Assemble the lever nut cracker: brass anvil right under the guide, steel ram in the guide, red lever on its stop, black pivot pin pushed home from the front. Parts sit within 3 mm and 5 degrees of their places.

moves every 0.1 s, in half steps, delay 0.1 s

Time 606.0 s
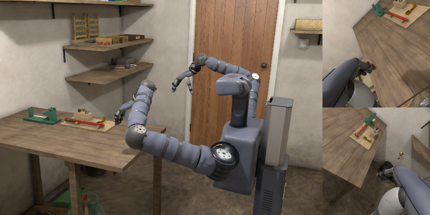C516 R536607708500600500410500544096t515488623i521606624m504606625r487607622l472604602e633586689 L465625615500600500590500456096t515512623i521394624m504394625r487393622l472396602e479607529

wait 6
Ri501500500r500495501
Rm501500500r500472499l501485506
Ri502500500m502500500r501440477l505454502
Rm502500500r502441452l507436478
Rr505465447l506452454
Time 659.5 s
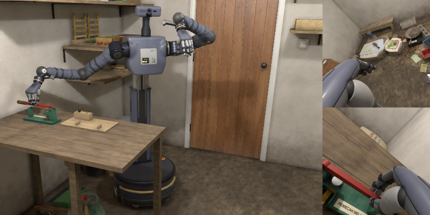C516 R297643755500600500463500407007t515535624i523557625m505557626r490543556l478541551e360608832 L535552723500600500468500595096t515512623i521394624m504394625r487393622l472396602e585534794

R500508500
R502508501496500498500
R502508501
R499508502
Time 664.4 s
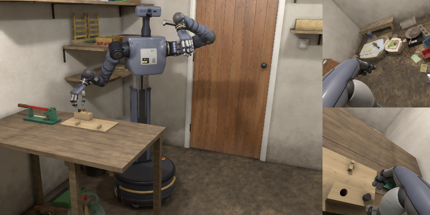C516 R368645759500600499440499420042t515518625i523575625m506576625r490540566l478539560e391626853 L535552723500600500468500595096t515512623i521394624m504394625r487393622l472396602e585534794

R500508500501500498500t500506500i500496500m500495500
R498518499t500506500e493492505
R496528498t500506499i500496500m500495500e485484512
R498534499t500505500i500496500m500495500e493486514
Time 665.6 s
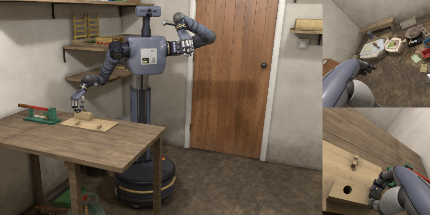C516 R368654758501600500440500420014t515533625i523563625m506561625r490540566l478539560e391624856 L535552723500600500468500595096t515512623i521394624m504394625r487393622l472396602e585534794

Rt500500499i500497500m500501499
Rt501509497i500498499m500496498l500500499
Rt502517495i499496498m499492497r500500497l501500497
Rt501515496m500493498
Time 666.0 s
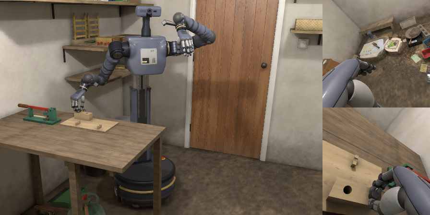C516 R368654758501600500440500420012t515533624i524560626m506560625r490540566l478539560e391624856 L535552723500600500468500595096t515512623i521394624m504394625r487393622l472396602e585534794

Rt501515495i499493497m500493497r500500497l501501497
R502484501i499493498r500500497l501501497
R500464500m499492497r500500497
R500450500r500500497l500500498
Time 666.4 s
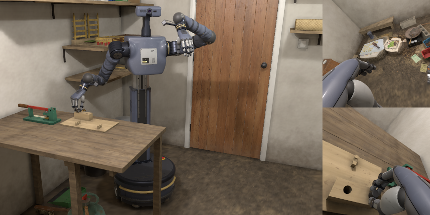C516 R368653758501600500440500420010t515535624i524561625m507559625r490540562l479540556e390623856 L535552723500600500468500595096t515512623i521394624m504394625r487393622l472396602e585534794

R500446500t501514496r500500497l500500498
R497450501498506495500
R492458503495512488500r500501498l500501498
R489474504492518485500
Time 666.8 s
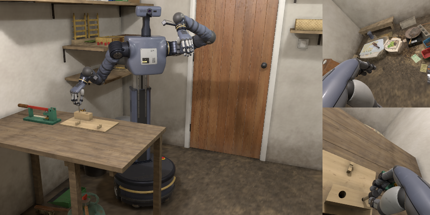C516 R368642758502600499438501421010t515535624i524561625m506559625r490540559l479540553e386622853 L535552723500600500468500595096t515512623i521394624m504394625r487393622l472396602e585534794

R486494506489524481500
R483504507487526478500r500501499l500501499
R483506507487526478500
R485506508487526478500
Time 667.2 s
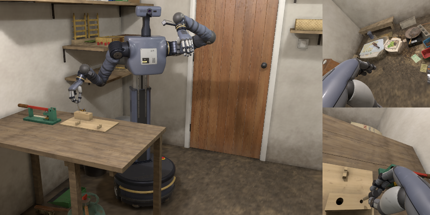C516 R365639759516598489426505432009t515535624i524561625m506559625r490541558l478541552e390625852 L535552723500600500468500595096t515512623i521394624m504394625r487393622l472396602e585534794

R485506508487526478500r499501499
R485506508488526479500
R485506508488526479500
R485506508487526478500r500502499
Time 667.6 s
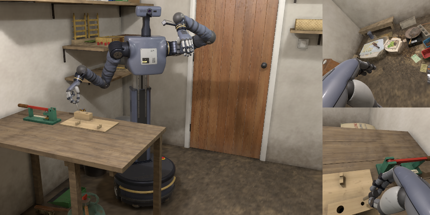C516 R362640760529592476416513448009t515535624i524561625m506559625r490542557l478542551e396629851 L535552723500600500468500595096t515512623i521394624m504394625r487393622l472396602e585534794

R485506508487526478500
R485506508486526479500
R487508509486526479500
R487508509488526479500
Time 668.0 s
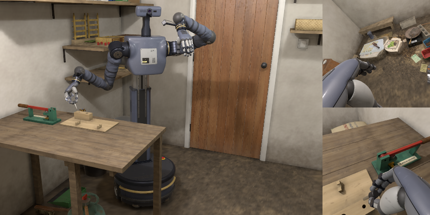C516 R359641761538583460410523463009t515535624i524561625m506559625r490543556l478542551e403632850 L535552723500600500468500595096t515512623i521394624m504394625r487393622l472396602e585534794

R487508507488526479500
R486506506487526478500
R487506507487526478500
R487508509487526478500
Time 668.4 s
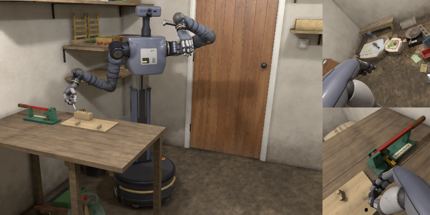C516 R356642762542571444409536479009t515535624i524561625m506559625r490543556l478542551e409635847 L535552723500600500468500595096t515512623i521394624m504394625r487393622l472396602e585534794

R487508509487524478500
R487508507488524479500e510498507
R488506505488526479500e502488528
R488508510487526478500e499484538
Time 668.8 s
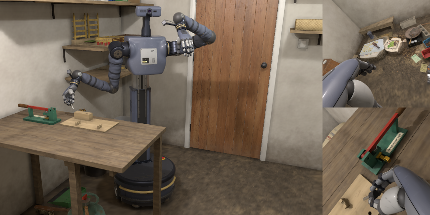C516 R354643763541558430414551492009t515535624i524561625m506559625r490543556l478542551e413636846 L535552723500600500468500595096t515512623i521394624m504394625r487393622l472396602e585534794

R488508510487526478500e498482539
R489506508487526478500e497480537
R488508505487526478500e498480535
R488508505487526478500t500513496i498492497m500492496e496478534
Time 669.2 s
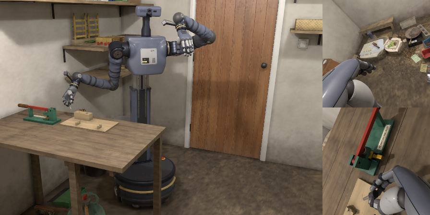C516 R351644764534544417424565503009t515535624i524561625m506559625r490543556l478542551e412632854 L535552723500600500468500595096t515512623i521394624m504394625r487393622l472396602e585534794

R489506508487526478500e496478534
R489508508487526478500e497478532
R490508506487526478500e496478530
R490506506488526479500e495478529
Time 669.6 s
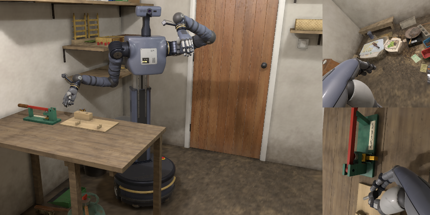C516 R348646765523530407438578509010t515535625i523560625m506558625r490543556l478542551e411627862 L535552723500600500468500595096t515512623i521394624m504394625r487393622l472396602e586534794

R490508506488526479500e493478528
R490508506487526478500e494478526
R490506506487526478500e493478523
R491506504487526478500e491478522
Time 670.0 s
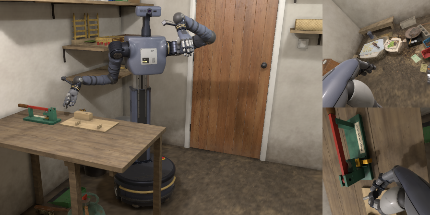C516 R345647766507518402455588513010t515535625i523560625m506558625r490543556l478542551e409623868 L535552723500600500468500595096t515512623i521394624m504394625r487393622l472396602e586534794

R491506504487524478500e490480520
R490506506487524478500e491480518
R491506504487526478500e492482516
R491506504488526479500e490482515
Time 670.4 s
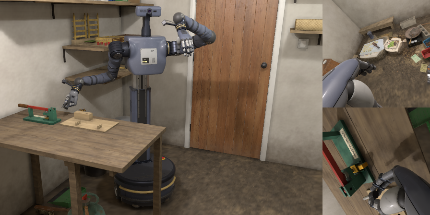C516 R342648767490508401473596510010t515535625i523560625m506558625r490543556l478542551e407618872 L535552723500600500468500595096t515512623i521394624m504394625r487393622l472396602e586534794

R491506504488526479500e489484512
R490506502487526478500e493492505
R490506497488524480500e496500498
R487506482491518487500e496520480
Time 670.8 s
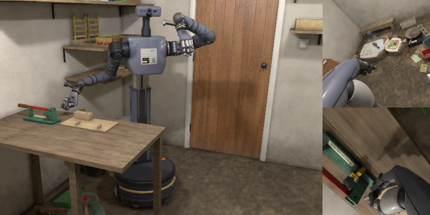C516 R339649768471502404492600504010t515535625i523560625m506558625r490543556l478542551e405615874 L535552723500600500468500595096t515512623i521394624m504394625r487393622l472396602e585534794

R483506467496510491500e494534463
R486504470e493526470
hold
hold
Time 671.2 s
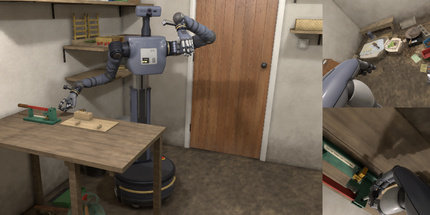C516 R336650763463500407500600501010t515535625i523560625m506558625r490543556l478542551e404620869 L535552723500600500468500595096t515512623i521394624m504394625r487393622l472396602e586534794

hold
Rt500514495i499494498
hold
R498500495
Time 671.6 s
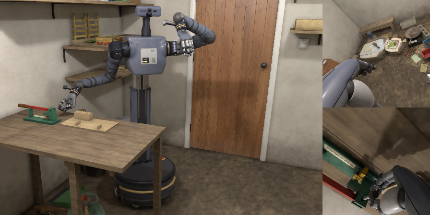C516 R336650763463500407499600501010t515535625i523560625m506558625r490543556l478542551e404620868 L535552723500600500468500595096t515512623i521394624m504394625r487393622l472396602e586534794

R497500492498498499500
R496498491
R496500491500498500500
R496500489
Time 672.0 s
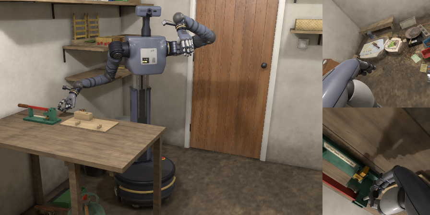C516 R335650761464500407500600500010t515535624i523560625m506558625r490543556l478542551e403620868 L535552723500600500468500595096t515512623i521394624m504394625r487393622l472396602e586534794

R496500489t500515495i499493498m500492496
R496500489t500516495
R496498491m500491496
R496498491
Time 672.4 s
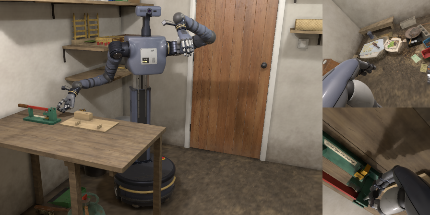C516 R334650759464500407500600500010t515535624i523560625m506559625r490543556l478542551e401621866 L535552723500600500468500595096t515512623i521394624m504394625r487393622l472396602e586534794

R495500488t500517494i499492497
R495500488
R496500489t500518494m499490495
R496500491t501518494i498492497
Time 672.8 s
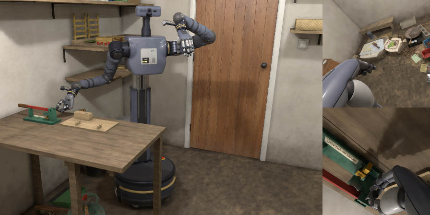C516 R333650756464500407500600500009t515535625i524560625m507559625r490543556l478542551e400622864 L535552723500600500468500595096t515512623i521394624m504394625r487393622l472396602e586534794

R496500491
R496500489t501519493
R496498489m499489495
R496498489t502520493i499491497
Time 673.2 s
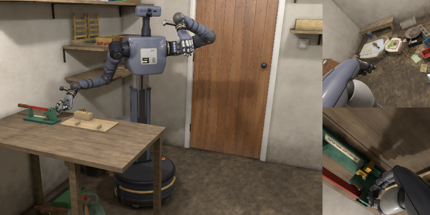C516 R332650754464500407500600500009t514535625i523560625m506559625r490543556l478542551e399623861 L535552723500600500468500595096t515512623i521394624m504394625r487393622l472396602e586534794

R496500491
R496500491
R496500489
R496500489
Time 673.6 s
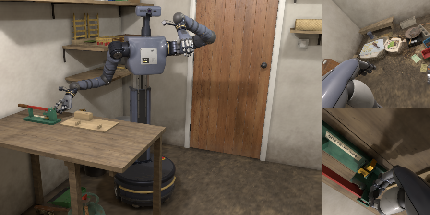C516 R331650752464500407500600500009t515535624i524560625m506558625r490543556l478542551e397624860 L535552723500600500468500595096t515512623i521394624m504394625r487393622l472396602e586534794

R496500491
hold
hold
hold
